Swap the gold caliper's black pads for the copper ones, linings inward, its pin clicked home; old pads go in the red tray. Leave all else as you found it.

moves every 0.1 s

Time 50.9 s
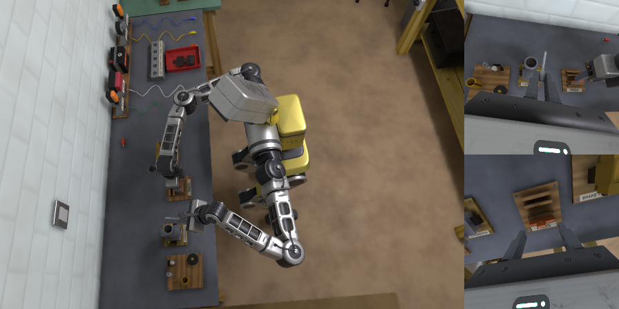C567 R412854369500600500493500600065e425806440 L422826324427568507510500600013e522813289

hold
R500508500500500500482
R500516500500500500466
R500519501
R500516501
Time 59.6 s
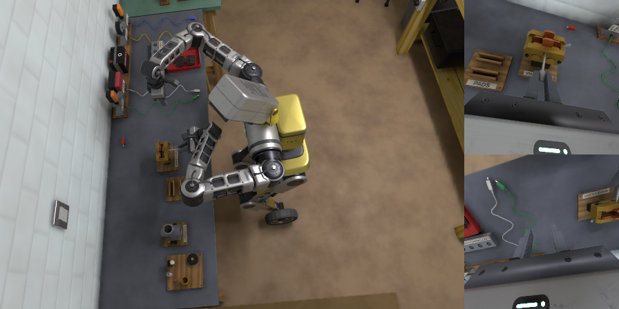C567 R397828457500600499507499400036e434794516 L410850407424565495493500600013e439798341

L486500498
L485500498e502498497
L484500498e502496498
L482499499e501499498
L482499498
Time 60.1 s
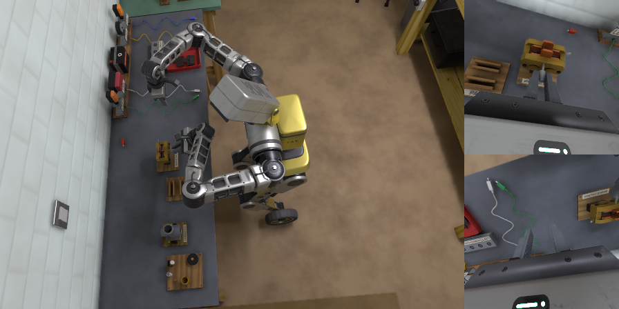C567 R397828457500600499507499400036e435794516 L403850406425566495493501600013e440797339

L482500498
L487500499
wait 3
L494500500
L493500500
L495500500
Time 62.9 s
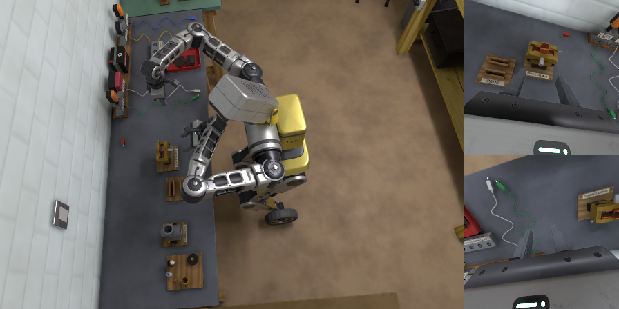C567 R397828457500600499507499400036e434794516 L417837407424564495493500600060e441789341

hold
hold
hold
hold
hold
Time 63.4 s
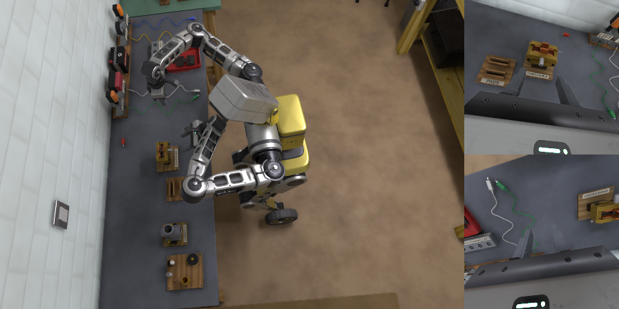C567 R397828457500600499507499400036e434794516 L417837407424564495493500600060e441789341

done
